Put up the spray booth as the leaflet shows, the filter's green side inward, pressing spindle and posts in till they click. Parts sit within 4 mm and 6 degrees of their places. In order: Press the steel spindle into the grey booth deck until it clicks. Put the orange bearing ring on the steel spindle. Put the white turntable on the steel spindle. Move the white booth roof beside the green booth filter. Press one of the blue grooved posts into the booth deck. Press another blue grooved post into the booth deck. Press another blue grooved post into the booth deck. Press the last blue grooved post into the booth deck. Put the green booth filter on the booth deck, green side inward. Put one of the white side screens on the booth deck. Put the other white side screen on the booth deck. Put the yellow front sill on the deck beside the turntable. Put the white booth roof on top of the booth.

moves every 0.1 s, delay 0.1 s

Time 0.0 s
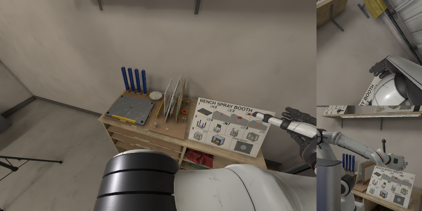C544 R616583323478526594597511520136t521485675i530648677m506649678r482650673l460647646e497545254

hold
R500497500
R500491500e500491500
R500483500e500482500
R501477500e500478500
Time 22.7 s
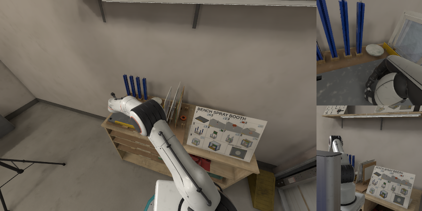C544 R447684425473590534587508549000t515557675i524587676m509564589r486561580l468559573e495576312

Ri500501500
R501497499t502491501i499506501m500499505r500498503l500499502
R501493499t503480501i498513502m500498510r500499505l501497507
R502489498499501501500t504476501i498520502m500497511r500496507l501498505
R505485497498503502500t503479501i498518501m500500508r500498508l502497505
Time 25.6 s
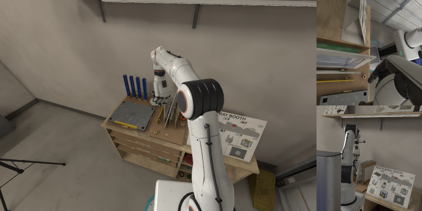C544 R505632403462588527546543423037t521526676i521607678m509562605r486557594l469555585e530552309

R526480491493516506500
R526480491493516507500
R527481491493516507500
R527482491493515506500
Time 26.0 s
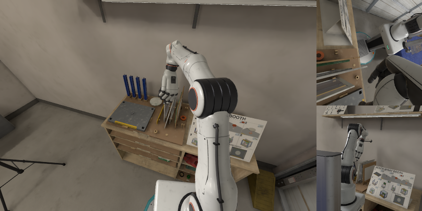C544 R515623400459587528521538410037t521526676i521607678m509562605r486557594l469555585e538551308

R527484492492515506500
R527487495492516507500
R528493498493516507500
R529498501493515506500
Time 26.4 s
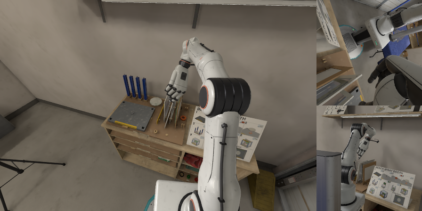C544 R527617397457586529495529404037t521526676i521607678m509562605r486557594l469555585e545550307

R530502503493516506500
R530506506493516506500
R531508507493516507500
R531508507494516507500
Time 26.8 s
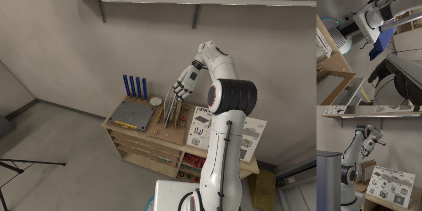C544 R539619399456585530469517406037t521526676i521607678m509562605r486557594l469555585e553553311

R531509508494515506500
R529511510495514506500
R527516513495513505500
R523520517497510504500
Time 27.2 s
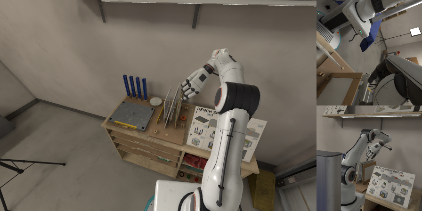C544 R552624404455583532448504415037t521526676i521607678m509562605r486557594l469555585e562559315

R519525522498507502500
R515530526499504501500
R512530527
R509527524
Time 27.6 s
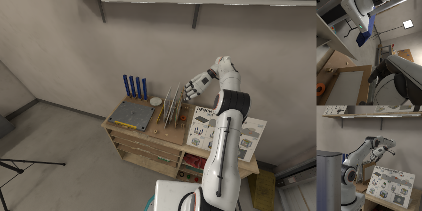C544 R560635414454583532441498420037t521526676i521607678m509562605r486557594l469555585e569573325

R506521519
R504514513
R502508508
R501502503
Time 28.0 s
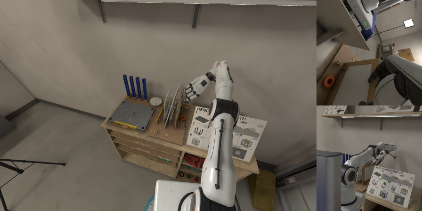C544 R563644421454583532441498420037t521526676i521607678m509562605r486557594l469555585e572591333

hold
hold
hold
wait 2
R499499499
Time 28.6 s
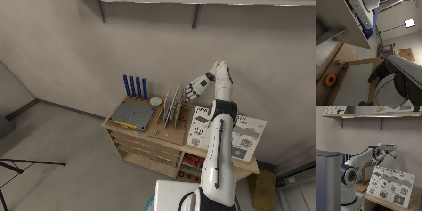C544 R563644422455583533440499420037t521526676i521607678m509562605r486557594l469555585e572593333

R498499499
hold
hold
hold
R501505497
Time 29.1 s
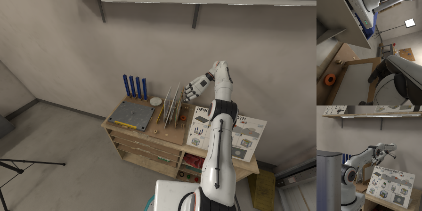C544 R563644422455583533440500420037t521526676i521607678m509562605r486557594l469555585e572593334

R501511496501501500500
R501519496
R500525496501501500500
R500533497501501500500
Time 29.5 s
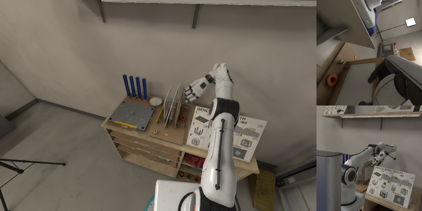C544 R563649421455583534440500420037t521526676i521607678m509562605r486557594l469555585e572589332

R500536497
R500536495
R499532493
R498529491
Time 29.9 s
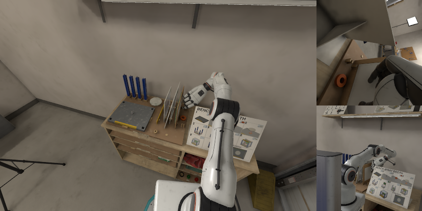C544 R563664420455582534439500420037t521526676i521607678m509562605r486557594l469555585e572590332

R497526490
R498523490
R498519491
R498513493
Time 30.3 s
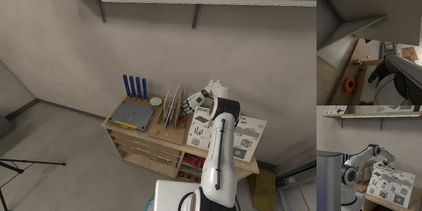C544 R562677417455582535440500420037t521526676i521607678m509562605r486557594l469555585e572589332

R499507495
R499503497
hold
hold
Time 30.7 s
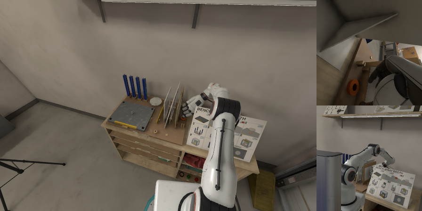C544 R561681415455582535439501420037t521526676i521607678m509562605r486557594l469555585e572589332

hold
R500501499
R500503499
R500507498
R500510497
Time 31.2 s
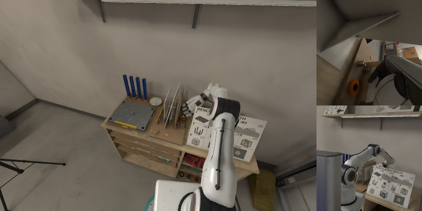C544 R561682415455582535440500420037t521526676i521607678m509562605r486557594l469555585e572589332

R500513497
R500513497501500500500
R500513497
R499512497
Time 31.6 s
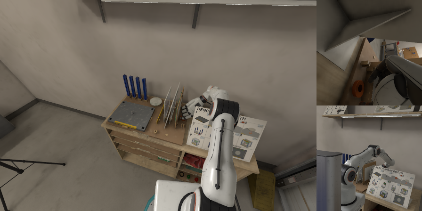C544 R561688414455582535440501420037t521526676i521607678m509562605r486557594l469555585e572591333

R499510497
R499507497
R500504498
R500502499
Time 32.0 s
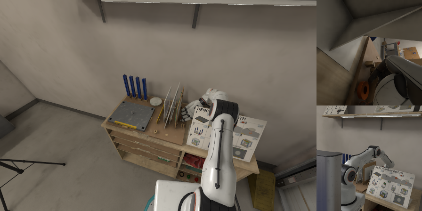C544 R561692413455582535440501420037t521526676i521607678m509562605r486557594l469555585e573593333

R500500499
hold
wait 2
R499499499
hold
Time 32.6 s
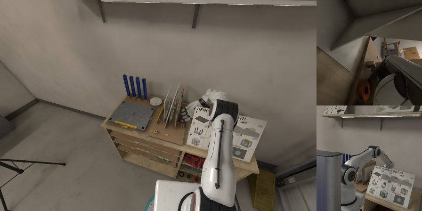C544 R561693413455582535440501420037t521526676i521607678m509562605r486557594l469555585e573593333

R498500499499500499500
R498500500t500503500i500497500
Rt500505500i500494500
Rt500505500
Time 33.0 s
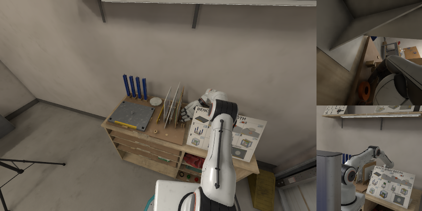C544 R560694413456583534440501420036t521526676i521606678m509562605r486557594l469555585e572593334

Rt500504500i500494500
Rt500504500i500494500m500500501
Rt500504500i500494500
Rt500499500i500498500
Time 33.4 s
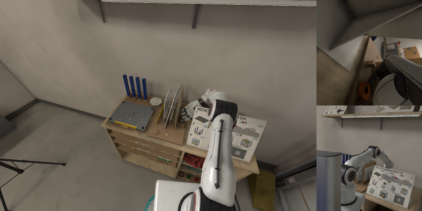C544 R560693413456583534440501420027t521532677i521599679m509562605r486557594l469555585e572593334

Rt501503499i501495498m500500499r500500499l501500499
Rt501508499i501491498m500500496r500500496l501501496
Rt501512498i501489498m500499495
Rm500500495r500500496l501501496
Rt501512498i501489498m500500495r500500496l501501497
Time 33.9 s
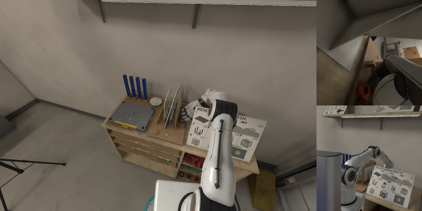C544 R560694413456583534440501420026t521533677i522597678m509562602r486557590l470556581e572593334

Rm500500496r500500496l501501497
Rm500500496r500501496l500501497
Rm500500496r500501496l500500497
Rm500500496r500501496l500501497
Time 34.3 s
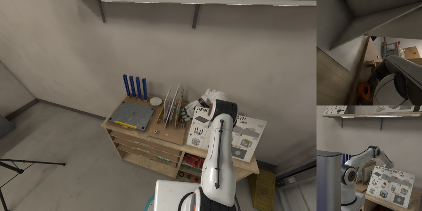C544 R560694413456583534440501420025t521533677i522597678m509562596r486558586l470558577e572593334

R500497499m500500496r499501496l500501497
R500494500
R501488501m500501497r499502498l500501498
R501484502
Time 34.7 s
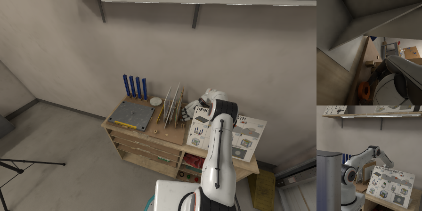C544 R560693413456583534440501420025t521533677i522597678m509562591r486559581l469559573e572593333

R502480503m500502499r500502499
R502478504
R502475505
R502473506
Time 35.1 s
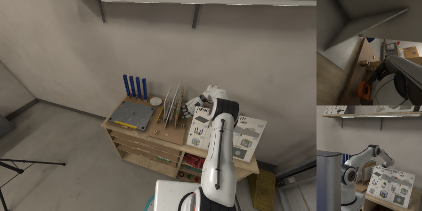C544 R561685415456583534440501420026t521533677i522597678m509564589r486561580l469560572e572590333

R503472508
R503470510
R503466509
R502463507
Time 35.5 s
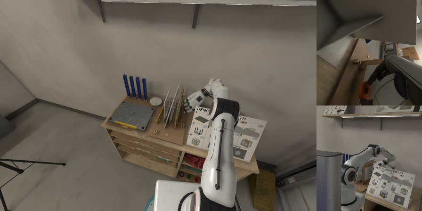C544 R563672419456583534439501420026t521533677i522597678m509564589r486561580l469560572e572590332

R501459503
R499456499
R497453492
R495454484
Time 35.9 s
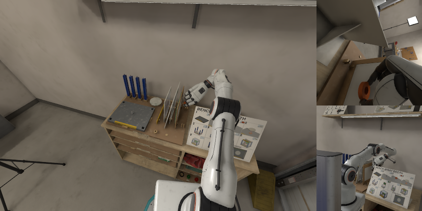C544 R563655420456583535439501421026t521533677i522597678m509564589r486561580l469560572e571587331

R492454476
R490457471
R491463472
R492468475
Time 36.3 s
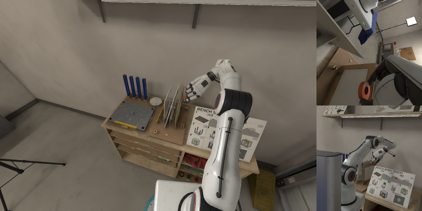C544 R560636412456583536439502421026t521533677i522597678m509564589r486561580l469560572e568569322

R494478482
R496486488
R498493493499499501500
hold
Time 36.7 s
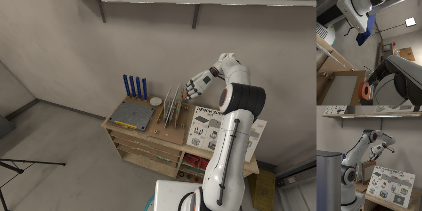C544 R557625404456583536439502421026t521533677i522597678m509564589r486561580l469560572e566560315

hold
hold
hold
B500504499
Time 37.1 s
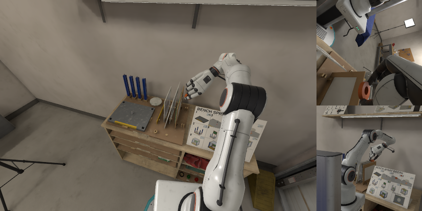C544 R557625403456583535439501420026t521533677i522597678m509564589r486561580l469560572e566560314

B500510498
B500518496
B499525494
B499532492
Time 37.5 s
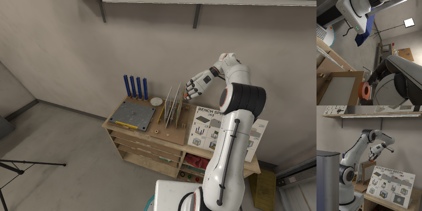C544 R557625403455582535439501420026t521533677i522597678m509564589r486561580l469560572e565560315

B499539491
B499545490
B499551488
B500555487
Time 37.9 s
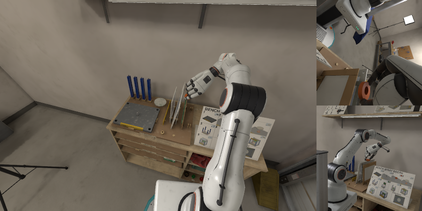C544 R557625403455582535439501420026t521533677i522597678m509564589r486561580l469560572e565560315

B500560486
B499563485
B499565484
B499568484
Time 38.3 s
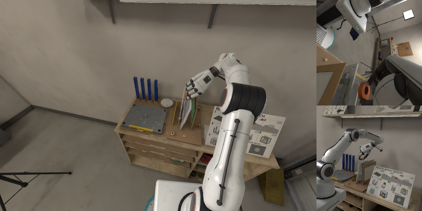C544 R557625403455582535439501420026t521533677i522597678m509564589r486561580l469560572e566560315

B499570484
B499571483
B499571483
B499570484
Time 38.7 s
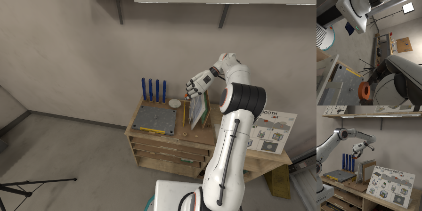C544 R557625403455583535439501420026t521533677i522597678m509564589r486561580l469560572e566560315

B499570484
B500568484
B500564485
B499560486
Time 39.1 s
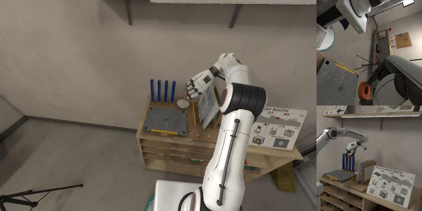C544 R557625404456583535439501420026t521533677i522597678m509564589r486561580l469560572e566560315

B499554487
B499550488
B499544490
B499539491
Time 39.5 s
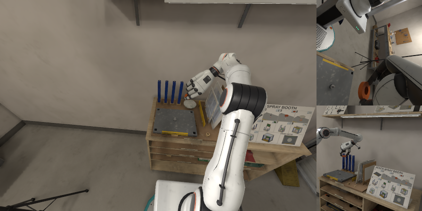C544 R557625403456583535439501420026t521533677i522597678m509564589r486561580l469560572e566560315

B500532492
B500526494
B500519496
B499511497
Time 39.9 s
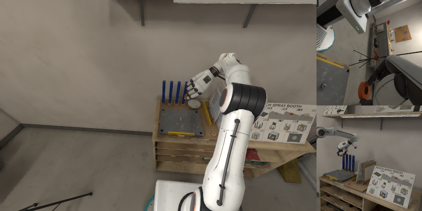C544 R557625403456583535439501420026t521533677i522597678m509564589r486561580l469560572e566560314

hold
hold
hold
hold
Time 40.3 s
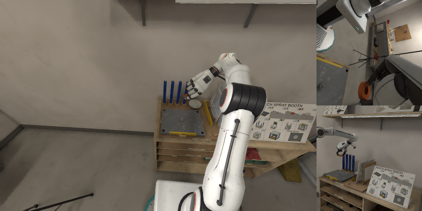C544 R557625403456583535439501420026t521533677i522597678m509564589r486561580l469560572e566560315

hold
R500503499
R500508498
R499515498
R499520499
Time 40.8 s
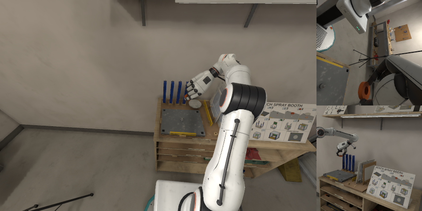C544 R557627403455583535439501420026t521533677i522597678m509564589r486561580l469560572e566560315

R498528498
R498535498
R498540498
R498544497
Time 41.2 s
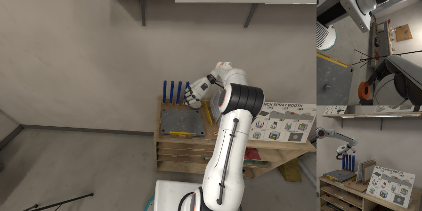C544 R556639403455583534440500420026t521533677i522597678m509564589r486561580l469560572e566562316

R498546497
R498545497
R498542497
R498538498
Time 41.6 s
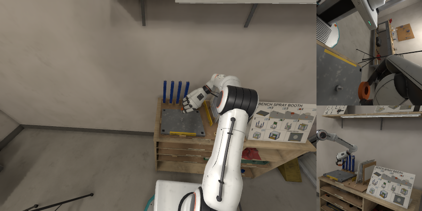C544 R555659403455583534440500420026t521533677i522597678m509564589r486561580l469560572e567567320

R499531498
R499523498
R500516498t499512498
R500510498
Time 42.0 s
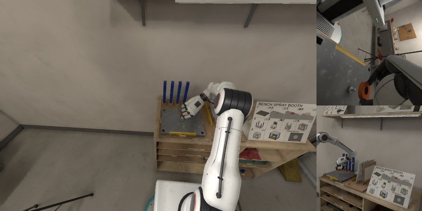C544 R555674403455582534440500420026t521533677i522597678m509564589r486561580l469560572e568572324

R500504499
R500500499
Rt502511498
hold
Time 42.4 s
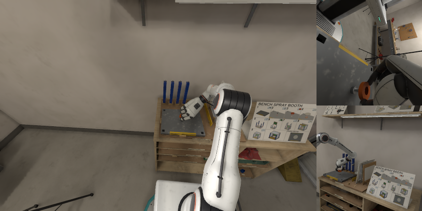C544 R555677402455582535440501420026t520533677i522597678m509564589r486561580l469560572e568573324

hold
R500500499
R500502499
R500503499
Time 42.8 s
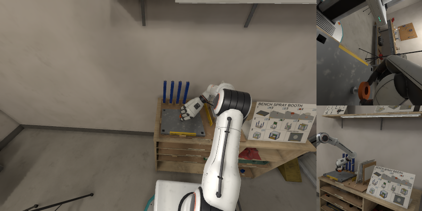C544 R555677402455582535440501420026t521533677i522597678m509564589r486561580l469560572e568573324

R500504500
R500504500
R500505499
R500505499
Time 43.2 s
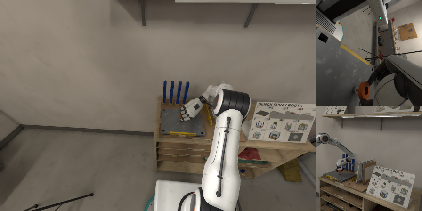C544 R555679403455582534440501420026t521533677i522597678m509564589r486561580l469560572e568574325

R500504499500501500500
R500504499
R500504499
R500504499
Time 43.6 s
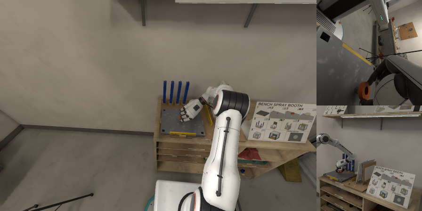C544 R555681403455583535439501421026t521533677i522597678m509564589r486561580l469560572e569575326

R500504499
R500504499
R500504499
R500504499
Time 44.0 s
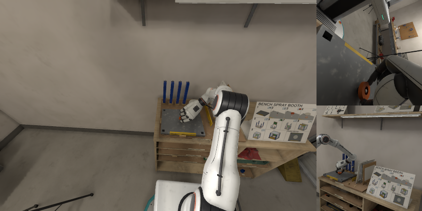C544 R555684403455582535439501421026t521533677i522597678m509564589r486561580l469560572e569576326

R500505499
R500505499
R500504499
R501504499
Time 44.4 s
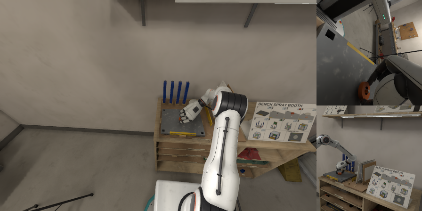C544 R555686403455583535439500421026t520533677i522597678m509564589r486561580l469560572e569577327

R501504499
R500503499
R500499499
hold
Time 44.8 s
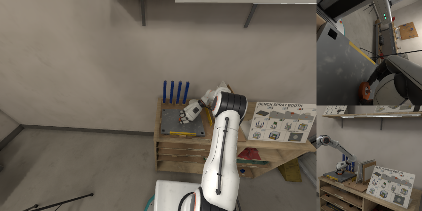C544 R555687403455582535439500421026t520533677i521597678m509564589r486561580l469560572e569578327

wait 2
Rt502512498
hold
Rt502509498i501492498
Rt500503500i500497500
Rt500499500i500501500
Rt500499500i500501500
Rt500498500i500502500
Rt500498500i500502500
Rt500495500i500507500m500499502r500499502l500499502
Rt501494500i501510500m500499508r500498506
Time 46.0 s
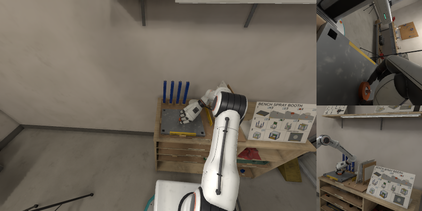C544 R555687403455582535439501421030t520530677i521600678m509564589r486561580l469560572e569578327

Ri501510500m500497510r500498505l501497507
Rm500499510r500498509l501499504
Ri500503499m500500507l501498507
R500498499m500501505r500499506l501499506
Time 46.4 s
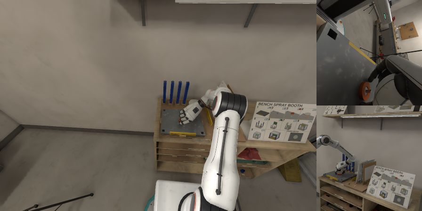C544 R555687403455582535439501421040t521525677i522611678m509561600r486558587l469557578e569578327

R500496499i499499500l501498504
Ri499497501r500500502l500500502
Rl500500501
Ri500498500
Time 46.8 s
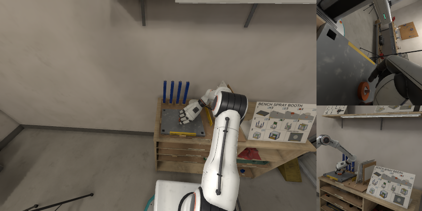C544 R555687403455582535439501421041t521524677i521611678m509562605r486557593l470555584e569577327

hold
R500498500
R500495500
R500492499
R500489499501499499500
